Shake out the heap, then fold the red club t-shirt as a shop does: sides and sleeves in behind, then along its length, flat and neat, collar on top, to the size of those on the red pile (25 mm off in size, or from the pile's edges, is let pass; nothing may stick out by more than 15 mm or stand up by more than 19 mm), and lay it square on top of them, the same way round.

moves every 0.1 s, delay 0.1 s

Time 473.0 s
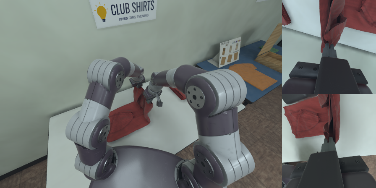C549 R514638355486598515589506546003e539542292 L494641394499591541411518458003e474551315

R506499502 L506499502 B497505500
R504500501 L504499501 B497503500
R503499500 L503499500 B498502500
L503499499 B499502500
R501499500
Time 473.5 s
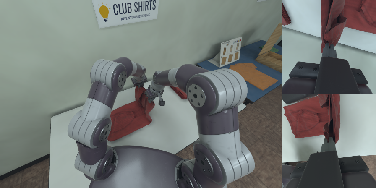C549 R516638356486598515589506546003e540542292 L496641395499591541411518458003e476551316

hold
hold
hold
hold
hold
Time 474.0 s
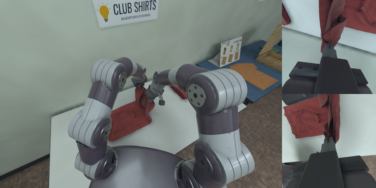C549 R516638356486598515589506546003e540542292 L496641395499591541411518458003e476551316

hold
hold
R499493499501500499500 L499493499500500498500
R497488498502500498500 L497487498500500496500
R492486494502499498500 L492485496500501495500
R487488491502499497500 L488487494500501494500
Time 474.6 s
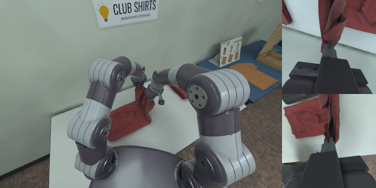C549 R515635356488598517589503546003e540540289 L495638395503591541412522458003e473549314

R482495489501500497500 L482494492499501495500
R478504488500500498500 L478502489497501497500
R478512488498500499500 L479510489496501500500
R480517489497500500500 L481516490496500502500
R482520489497500500500 L482519490496500502500
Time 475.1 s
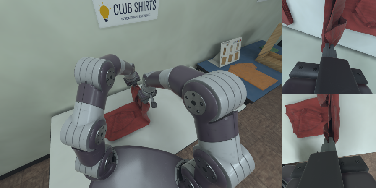C549 R505636351492598517589499546003e534542290 L485639390508593537412524459003e468547313

R482520489496500500500 L483519490496500502500
R482520489496500500500 L483519489496499502500
R483520489497500499500 L484519489496499502500
R483521489497500499500 L483519490496500502500
R482521489497500499500 L483519490496500503500
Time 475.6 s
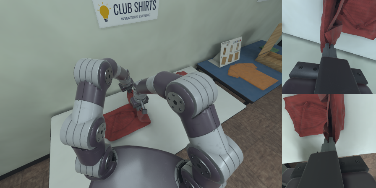C549 R495648345494599510589501546003e526547294 L476650385505595529412518456003e465550316

R482520490497499499500 L483519489496500502500
R482519490498499500500 L483519489495500502500
R483520489498500500500 L483518490495500502500
R483520489497500499500 L483518490496500502500
R483520489497500498500 L483519490495499501500
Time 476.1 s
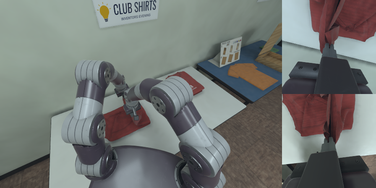C549 R485660340496600505589501546003e517555298 L466661380502598521411511455003e461554321

R483519490498500499500 L484519491495500501500
R485518491498500499500 L486517492496500501500
R488516491 L488515492497500501500
R490512493499500500500 L490512493497500501500
R492509494499500500500 L493509494497500501500
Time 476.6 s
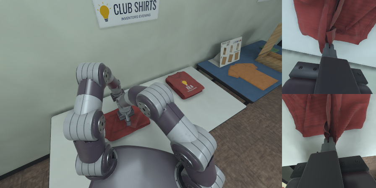C549 R476670335499600501589500546003e509563300 L458671375501599513411507454003e458559325

R496505496 L496505496
hold
hold
hold
hold
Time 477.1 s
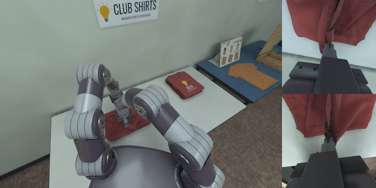C549 R474672335500600500589500546003e508564300 L456673374500599511411505454003e457560326

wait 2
R502499500 L502499500 B499501500
R503499500 L503499500 B498502500
R504499500 L504499500 B498503500
R506499501 L505498501 B497505500
R507500503 L507499502 B496506500
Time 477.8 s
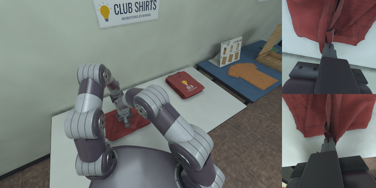C549 R476672335500600500589500546003e508564300 L457673375500599511411505454003e458561326

R507500503 L507499502 B495506500
R509499503 L509499503 B495507500
R510498503 L511499504 B494508500
R510499504 L511499504 B494509500
R511499505 L511498504 B493510500
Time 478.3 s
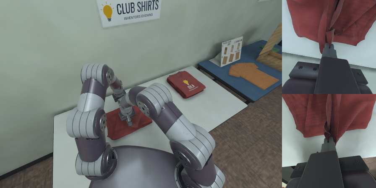C549 R480672337499600500589501546003e510563302 L461673377500599510411505454003e460562327

R512499505 L511498505 B493511500
R513499505500500499500 L512499505 B492511501
R513499506 L514500505 B492512501
R514499506 L515499506 B491512500
R515499506 L514499506 B491513500
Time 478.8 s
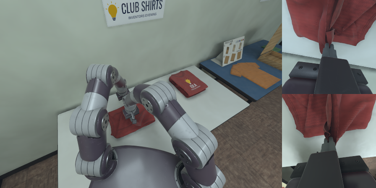C549 R487672341500600500589500546003e514562304 L468673381500599511411505454003e464564329

R515499506 L515499506 B491513500
R515499507 L515498507 B491513500
R515499507 L515499506 B490513500
R516499506 L515499506 B490514500
R515499506501500500500 L515499506 B491514500
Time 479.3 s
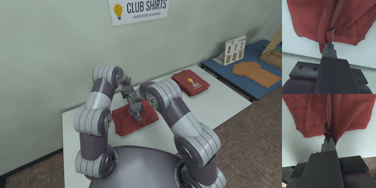C549 R495672345500600499589500546003e518562306 L476673385500599510411505454003e468566331

R514500506 L515499506 B491513500
R515500507 L515499507 B490513500
R515499506 L515499506 B491513501
R514499505 L514498505 B491513501
R513499506 L513499505 B491512500
